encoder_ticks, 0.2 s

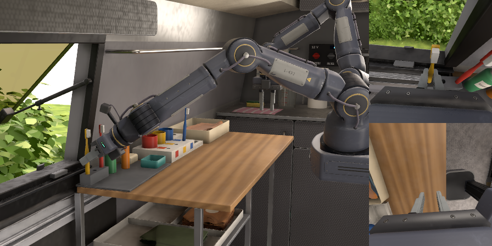R joints 28 16 26 113 -33 56 -74, 392 -283 982, 0 0 -100, -100 0 0, 30. L joints 20 62 -22 53 -101 -25 86, 753 482 907, 82 0 -57, 0 -100 0, 11. Torso joints 539. Base. Camera 6 1689 1239, 34 -92 -16, -94 -35 0
2371,2226,2339,3336,1674,2684,1203,30,2274,2752,1800,2648,900,1768,3026,11,539,0,0,2048

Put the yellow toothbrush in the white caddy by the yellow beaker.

2371,2226,2339,3336,1674,2684,1203,30,2272,2751,1798,2647,897,1765,3032,9,539,0,0,2048
